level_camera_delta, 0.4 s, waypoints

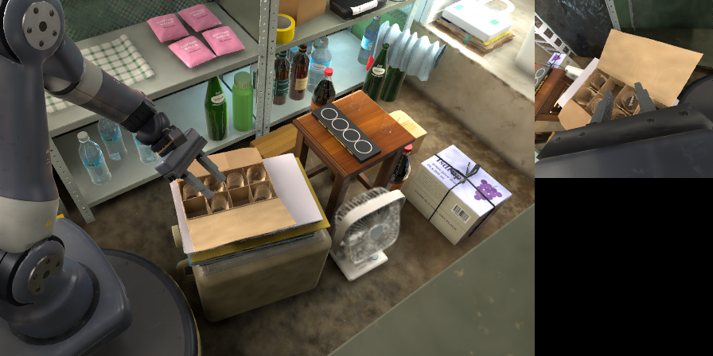R -81 734 529, 70 63 -33, -43 0 -90, 40. Base. Camera 1298, 4 80 60, 100 -5 0

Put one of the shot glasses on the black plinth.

R507550496500500500500 B500500500
